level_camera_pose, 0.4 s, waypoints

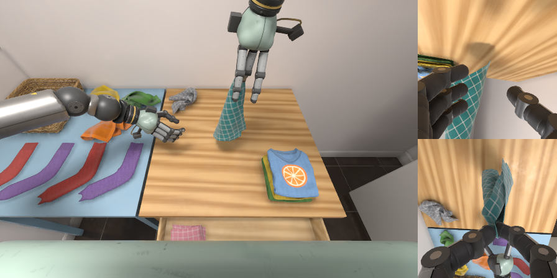R 81 260 399, -14 98 13, 3 13 -99, 0, tips 0 0 140, 23 90 139, 0 15 148, -23 89 139. L -121 496 407, 76 61 19, -26 1 97, 44, tips 0 32 145, 23 -30 147, 0 -30 147, -23 -30 147. Base. Head 0 54. Camera 1445, 0 82 58, 100 0 0
R520565350486598513503513401000t500500500i500500500m500500500r500500500 L470624352576561519474501597044t500500500i500500500m500500500r500500500 B500500500 E500500

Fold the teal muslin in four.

R520565349492600506530508405000t500502499m500495498 L471624353579558518477501597044i500499500
